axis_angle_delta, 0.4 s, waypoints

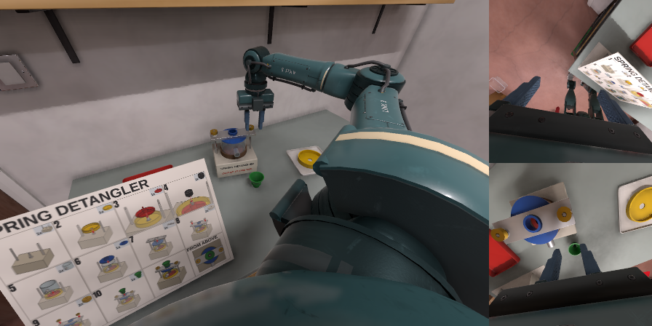R 418 -535 221, 1 0 -100, -65 -76 -1, 36. L 464 230 390, 0 0 -100, 0 -100 0, 110. Base. Head -51 41. Camera 82 -65 555, 47 -58 -66, -78 -63 0

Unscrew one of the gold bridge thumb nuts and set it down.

right position: 2.9 -2.7 1.1; rotation: 0.01 0.00 -1.00 42.0
base: 0.0 0.0 0.0
head: 0.2 -0.1
